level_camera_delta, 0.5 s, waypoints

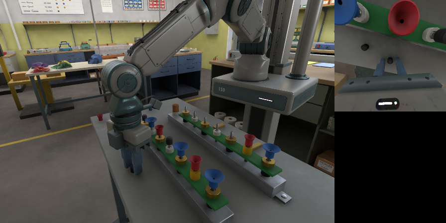R -99 309 375, -1 100 0, 75 0 -66, 29. Base. Camera 326, -1 40 92, 100 4 0

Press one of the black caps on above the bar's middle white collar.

R501503501500500500481 B500500500
